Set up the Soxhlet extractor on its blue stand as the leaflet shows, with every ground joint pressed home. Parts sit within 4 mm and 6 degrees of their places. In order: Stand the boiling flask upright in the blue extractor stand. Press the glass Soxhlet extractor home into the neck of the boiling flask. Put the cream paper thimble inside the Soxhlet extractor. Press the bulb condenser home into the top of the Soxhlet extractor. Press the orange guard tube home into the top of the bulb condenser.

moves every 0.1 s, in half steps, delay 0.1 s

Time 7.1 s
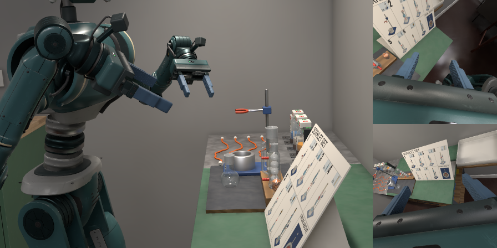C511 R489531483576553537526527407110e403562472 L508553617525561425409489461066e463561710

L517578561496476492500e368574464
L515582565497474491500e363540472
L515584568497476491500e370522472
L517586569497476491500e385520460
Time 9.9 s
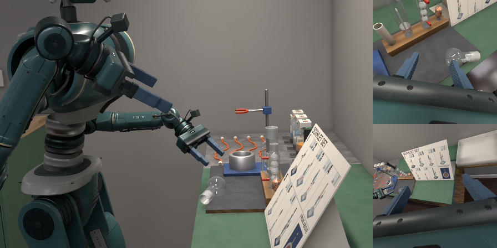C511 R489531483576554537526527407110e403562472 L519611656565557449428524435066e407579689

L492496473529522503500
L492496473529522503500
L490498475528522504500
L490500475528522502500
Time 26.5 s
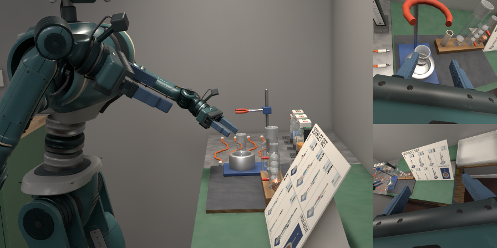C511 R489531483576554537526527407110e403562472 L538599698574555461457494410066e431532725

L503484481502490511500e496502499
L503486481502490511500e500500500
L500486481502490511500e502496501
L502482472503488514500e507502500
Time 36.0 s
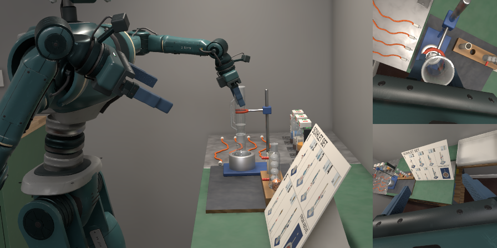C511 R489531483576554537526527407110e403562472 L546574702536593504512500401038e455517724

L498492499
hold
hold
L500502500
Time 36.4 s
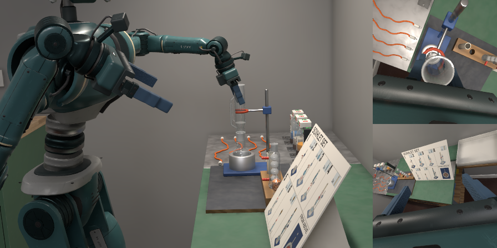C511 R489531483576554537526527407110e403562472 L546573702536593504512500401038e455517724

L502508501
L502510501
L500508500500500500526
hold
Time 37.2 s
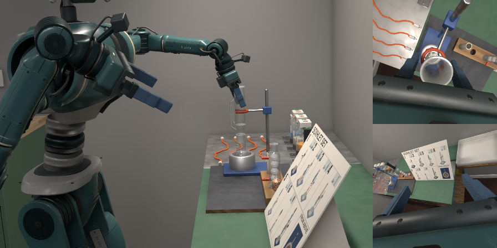C511 R489531483576554537526527407110e403562473 L546575703536593504512500401064e455516724

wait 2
L494480498
L485456497e486572503
L476434496e488572500
L468422494e495548497
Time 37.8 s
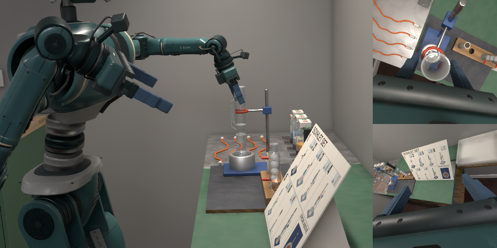C511 R489531483576554537526527407110e403562473 L545570702536593504512500401064e454524725

L463420487e497524498
L461426479
L466452475
L475474476
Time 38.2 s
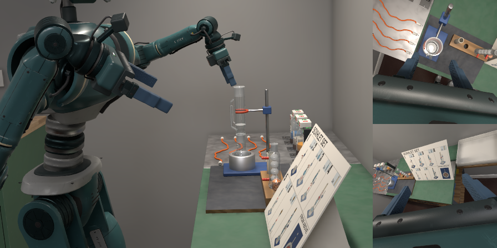C511 R489531483576554537526527407110e403562472 L537554699536593504511500401064e452531724

L487488487
L496496495
hold
hold
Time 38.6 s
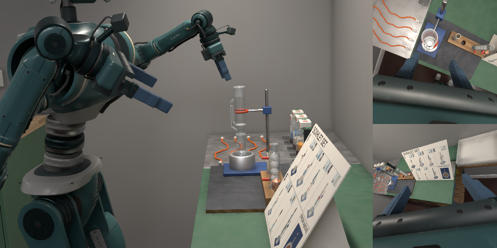C511 R489531483576554537526527407110e403562472 L533550696536593504511500401064e452531724

hold
Le504512498
Le512528493
Le517538489
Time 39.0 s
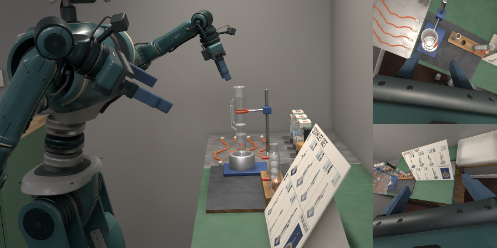C511 R489531483576554537526527407110e403562472 L533550696536593504511500401064e453532724

Le522544485
Le525548480
Le527550477
Le528546475
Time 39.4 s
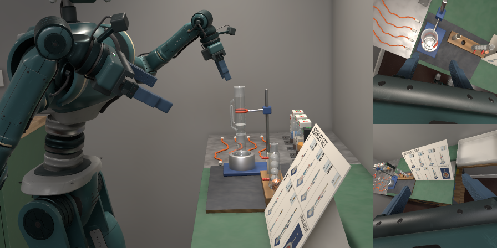C511 R489531483576553537526527407110e403562472 L533550696536593504511500401064e457542721

hold
hold
L500500500
hold
hold
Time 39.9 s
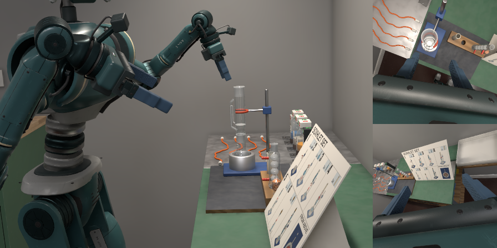C511 R489531483576554537526527407110e403562472 L533550696536593504511500401064e461548718

L517502482499498502500e507474507
L534504463499496502500e515444514
L545506450499494502500e536462500
L549506444497494501500e560494477
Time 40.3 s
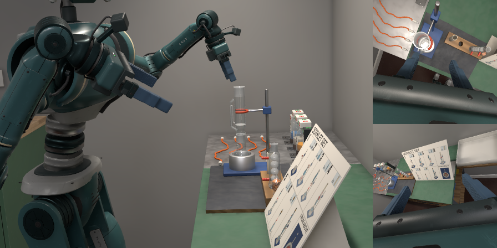C511 R489531483576554537526527407110e403562472 L538551691535594505514500401064e463542719

L555510438497494501500e571504465
L561522433499494502500e570500462
L564540432500494500484e559496465
L556564444500494500500e540502471
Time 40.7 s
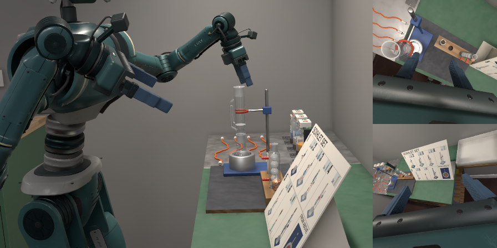C511 R489531483576554537526527407110e403562472 L550554677533594505518499402064e477541712

L545584460e523518477
L534598477
L525606488
L517608492
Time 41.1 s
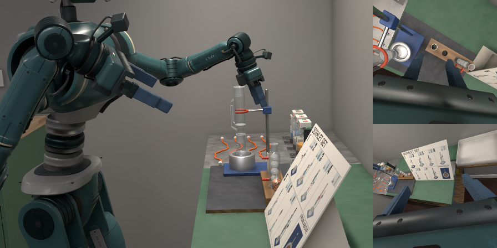C511 R489531483576554537526527407110e403562473 L560573669533594506521499402048e483544707

L513606494
L508604498
L503592499
L498570499
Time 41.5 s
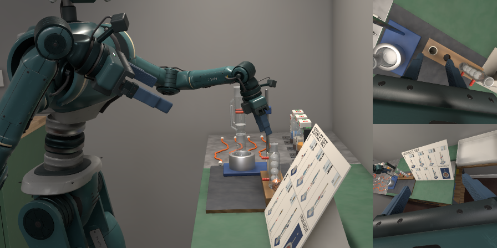C511 R489531483576554537526527407110e403562473 L563596668533594506521499402048e481552705

L498542499
L500518500
hold
hold
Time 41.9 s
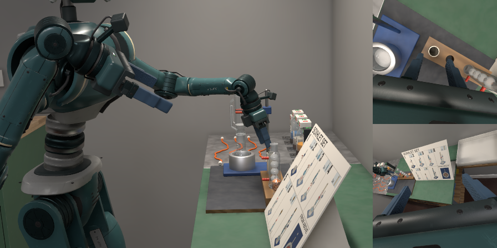C511 R489531483576554537526527407110e403562473 L563604668533594506521499402048e480555704

L509522504500500500497
L518542509
L518548509
L514540504
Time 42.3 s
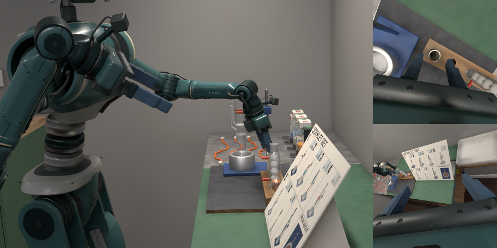C511 R489531483576554537526527407110e403562473 L565610670533594506521499402048e481557702

L509524501501500498497
hold
L500500500500500500497
hold
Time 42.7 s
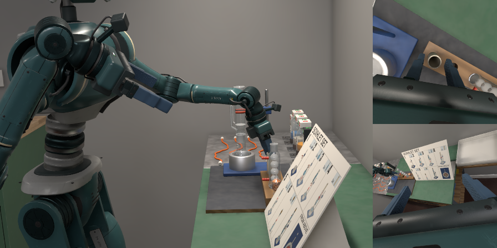C511 R489531483576554537526527407110e403562473 L567614670533594506521499402040e481559700

L499500502500500500497
hold
L500500500500500500497
hold
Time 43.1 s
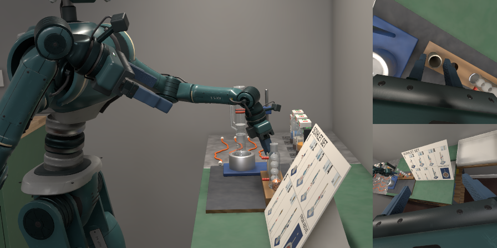C511 R489531483576554537526527407110e403562473 L567614670533594506521499402034e481559700

L500500500500500500497
hold
L500500500500500500497
hold
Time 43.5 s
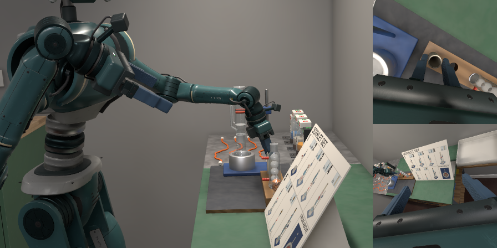C511 R489531483576554537526527407110e403562473 L567614670533594506521499402028e481559700

L500500500500500500497
hold
L500500500500500500497
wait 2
L500476500500500500496
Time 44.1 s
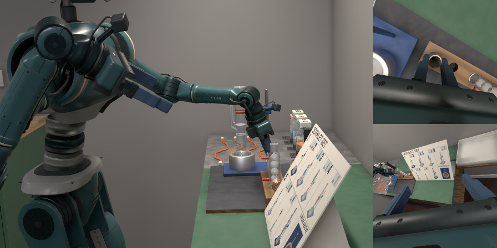C511 R489531483576554537526527407110e403562473 L567614670533594506521499402025e481559700

L500452500500500500509
L501434498
L503424499
L502410501
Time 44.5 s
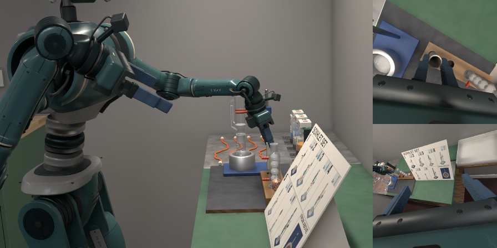C511 R489531483576554537526527407110e403562473 L567603670533594506521499402025e482556702

L499402502
L499398502
L499398502
L498398503
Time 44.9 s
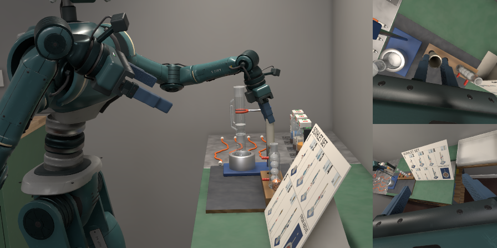C511 R489531483576554537526527407110e403562473 L567582670533594506520499402025e485549704

L498396503
L497398505
L496398507
L491400513e514448504
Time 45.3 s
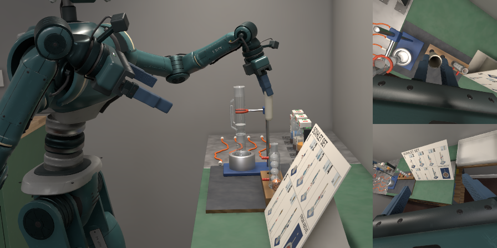C511 R489531483576554537526527407110e403562473 L566559671533594506520499402025e489541703

L485404523e500432519
L474412540e482426531
L464426555e465434539
L457446570
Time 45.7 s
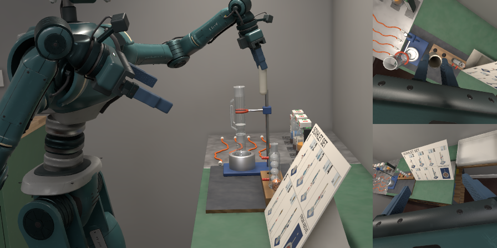C511 R489531483576554537526527407110e403562472 L561538678533594506520499402025e489528707

L450466580
L449484581
L449496577
L460500560
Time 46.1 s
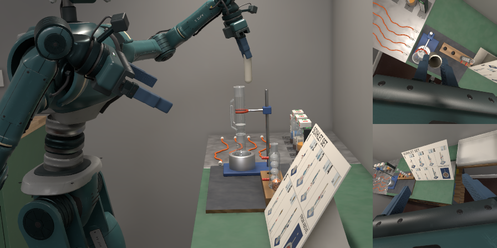C511 R489531483576553537526527407110e403562472 L550532695534594506520499402025e476522716

L474502540
L487502520502498501500
hold
hold
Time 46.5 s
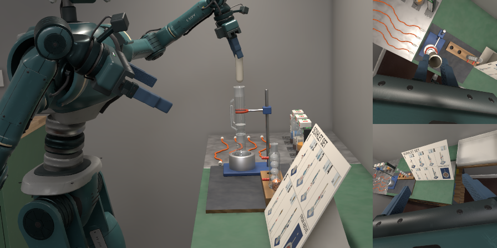C511 R489531483576553537526527407110e403562472 L545532702533594506521499402025e467521721

hold
L499506502
L497516505
L495530504
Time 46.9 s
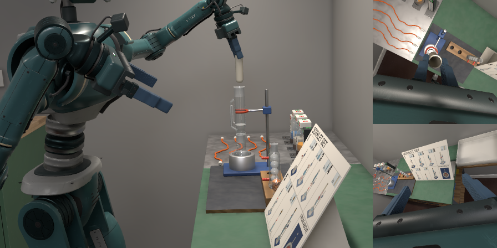C511 R489531483576554537526527407110e403562472 L545533703533594507521499402025e467521721

L496544502
L499558502
L500568500
L498566499
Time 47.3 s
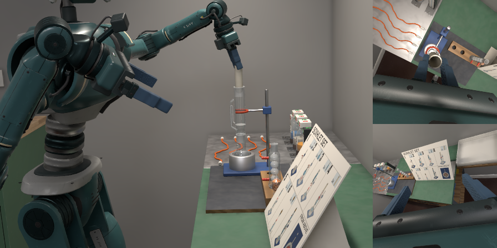C511 R489531483576554537526527407110e403562472 L544544703533594507521499402025e462521723

L498558499
L500544500
L500532500
L499518502
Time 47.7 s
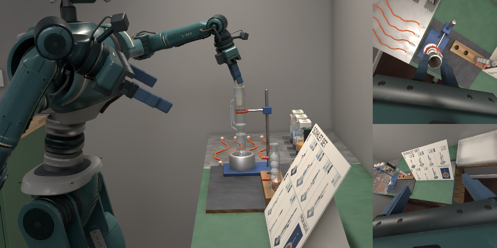C511 R489531483576554537526527407110e403562472 L544556703533594507521499402025e458521724

hold
hold
hold
L503498499499500502490
L503498499499500502512
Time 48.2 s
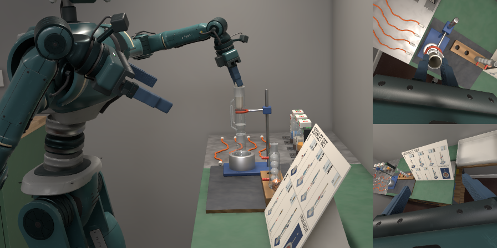C511 R489531483576554537526527407110e403562472 L544557703533594507521499402025e457521724

L501500498
hold
hold
hold
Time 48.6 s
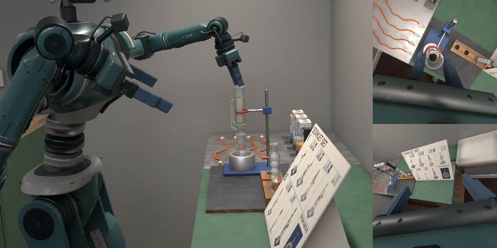C511 R489531483576554537526527407110e403562472 L544557703532594506521499402037e458521724

hold
hold
hold
hold
